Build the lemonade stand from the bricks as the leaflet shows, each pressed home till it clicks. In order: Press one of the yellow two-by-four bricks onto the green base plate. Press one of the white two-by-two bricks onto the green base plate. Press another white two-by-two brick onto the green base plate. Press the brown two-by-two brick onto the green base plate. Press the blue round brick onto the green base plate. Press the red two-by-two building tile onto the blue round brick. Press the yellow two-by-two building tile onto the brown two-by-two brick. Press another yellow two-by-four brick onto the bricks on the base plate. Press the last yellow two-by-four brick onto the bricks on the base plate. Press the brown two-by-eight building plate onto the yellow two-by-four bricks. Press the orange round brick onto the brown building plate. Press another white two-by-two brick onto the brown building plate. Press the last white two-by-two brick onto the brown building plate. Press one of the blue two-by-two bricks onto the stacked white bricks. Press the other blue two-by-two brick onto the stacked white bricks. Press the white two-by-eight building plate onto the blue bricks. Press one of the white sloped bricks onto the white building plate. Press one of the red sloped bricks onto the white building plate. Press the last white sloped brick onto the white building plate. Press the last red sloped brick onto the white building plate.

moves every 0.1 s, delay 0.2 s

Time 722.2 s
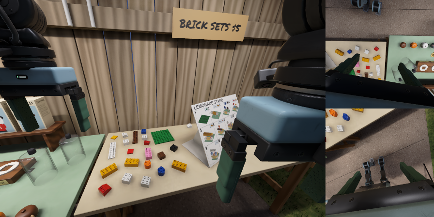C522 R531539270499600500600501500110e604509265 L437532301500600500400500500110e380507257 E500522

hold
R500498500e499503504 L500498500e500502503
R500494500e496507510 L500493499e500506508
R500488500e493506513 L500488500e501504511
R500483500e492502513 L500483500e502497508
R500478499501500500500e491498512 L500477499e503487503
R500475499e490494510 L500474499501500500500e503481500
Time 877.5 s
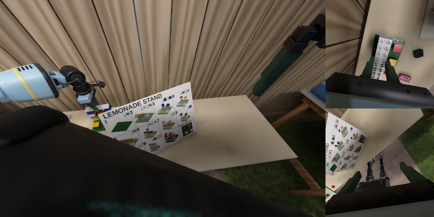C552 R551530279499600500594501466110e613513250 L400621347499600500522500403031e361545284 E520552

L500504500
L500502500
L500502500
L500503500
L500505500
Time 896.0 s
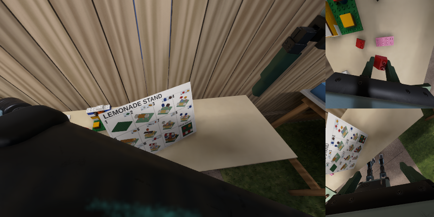C552 R551531279500600500594501466110e613513251 L371624307499600500482499402031e351528246 E520552

L527485543500489500500e505516537
L527486543500489500500
L527486542500489500500
L523488537501489500500
L519492530501489501500
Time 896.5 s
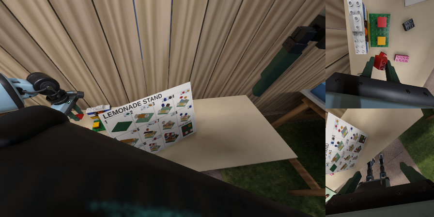C552 R551531279500600500594501466110e613513250 L386616331500600500503500400031e354536267 E520552

L513500521500491501500
L508506513500494500500
L503505506
L501502501
hold
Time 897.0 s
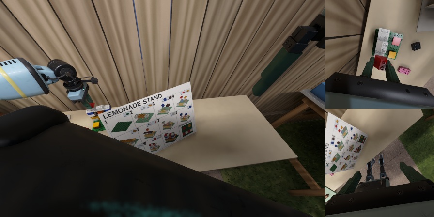C552 R551530279499600500594501466110e613513250 L396614345499600500521500402031e359542281 E520552

hold
L499506500
L499512500501500501500
L501513500
L502511500
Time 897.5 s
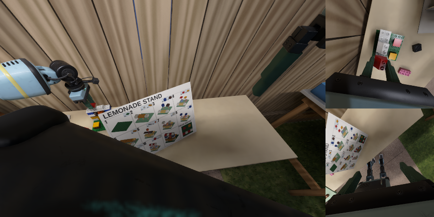C552 R551530279499600500594501466110e613513250 L396615346499600500521500402031e359542281 E520552

L501508500
L500505501
L500503500
L500503500
L500504500
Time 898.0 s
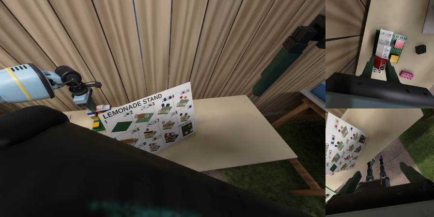C552 R551530279499600500594501466110e613513250 L396621346498600501521501402031e360544282 E520552

L500506500
L500509500
L500511500
L500512500
L500511499
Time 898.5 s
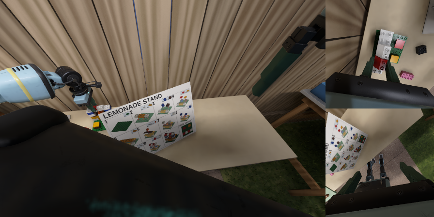C552 R551531279499600500594501466110e613513251 L396621347499600501521501402031e360544283 E520552

L500506499
L500500499
L500499499
L500499500
hold
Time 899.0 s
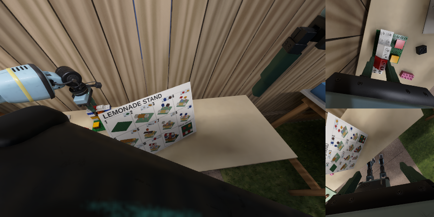C552 R551531279499600500594501466110e613513250 L396621346498600501521501402031e360544282 E520552

hold
L500499500501500501500
L500498501
L500499501
L500501500
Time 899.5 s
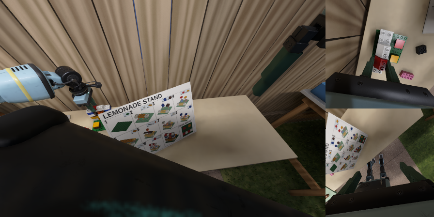C552 R551530279499600500594501466110e613513250 L396621346498600502521502402031e360543282 E520552

L500503499
L500504500
L500505500
L500507500
L500510500
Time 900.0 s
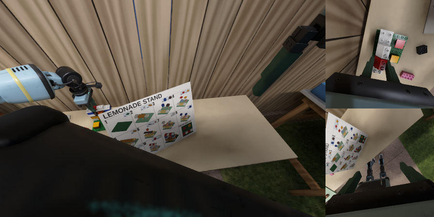C552 R551530279499600500594501466110e613513250 L396621346498600502521503402031e360544282 E520552

L500512500
L500512500
hold
L500508500
L500504500
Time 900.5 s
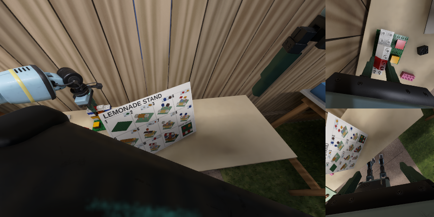C552 R551531279499600500594501466110e613513251 L396622347498600502521503402031e360544283 E520552

L500500500
L500496500
L500495500
hold
hold
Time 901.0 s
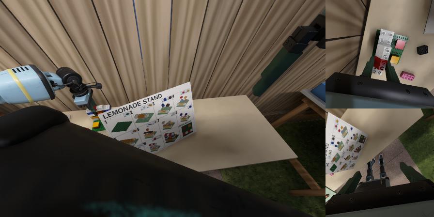C552 R551530279499600500594501466110e613513250 L396622346497600502521502402031e360544282 E520552

hold
L500502500
L500504500500500500512
hold
L500501500
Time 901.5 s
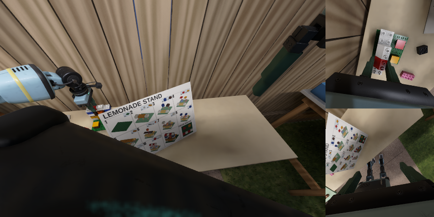C552 R551530279499600500594501466110e613513250 L396621346497600502521503402031e360544282 E520552

hold
L500499500500500500507
L499487499
L497476499500502500500
L490478497499513500500
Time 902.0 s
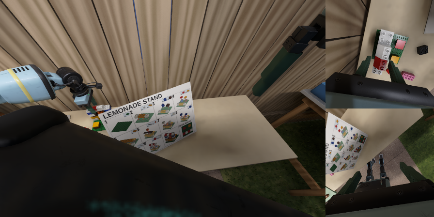C552 R551530279499600500594501466110e613513250 L396622346497600502521503402050e360544282 E520552

L483487495499524500500
L476494495499529500500
L473500496499531500500
L473504497499532500500
L473507498499531501500
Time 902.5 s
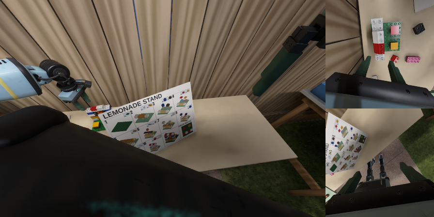C552 R551530279499600500594501466110e613513250 L388613344498600502485501401050e357540277 E520552

L474511499499531500500
L475513500500531500500
L475513500500531500500
L475514500499531500500
L473515500500527500500e499504500
